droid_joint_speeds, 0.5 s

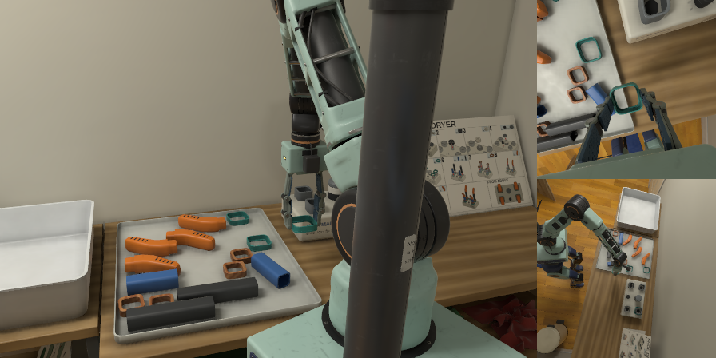R joints 2 35 -30 105 23 47 -26, 461 -212 134, -1 0 -100, -31 -95 1, 57. Torso joints 419. Base. Camera -317 415 608, 77 -52 -35, -56 -83 1

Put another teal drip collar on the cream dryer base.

[0.36, 0.44, 0.05, -1.00, 0.01, 0.55, 0.00, 0.65, 0.000, 0.000, 0.000, 0.000]
